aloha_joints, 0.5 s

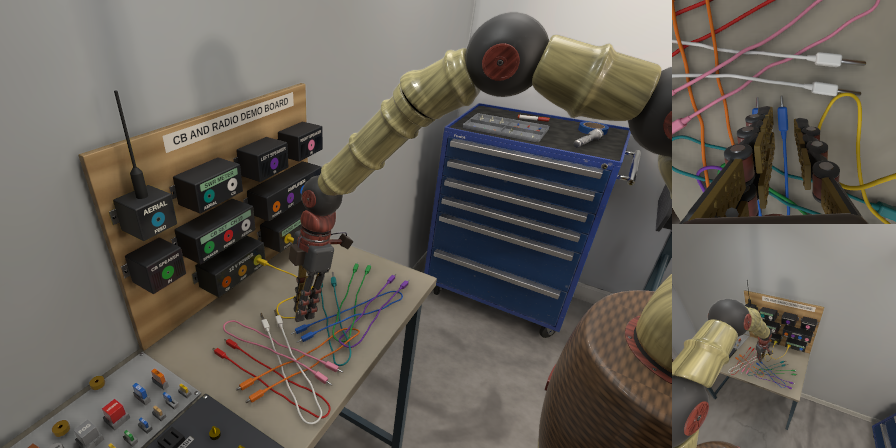R joints -13 38 29 73 18 35 -72, 695 207 66, 6 19 -98, 95 -32 -1, 19. Torso joints 325. Camera 158 736 743, 55 -66 -52, -77 -64 1
[-0.232, 0.661, 0.509, 1.271, 0.305, 0.612, -1.252, 0.15, 0.325]

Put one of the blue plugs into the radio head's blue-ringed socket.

[-0.228, 0.679, 0.523, 1.267, 0.308, 0.581, -1.260, 0.15, 0.325]
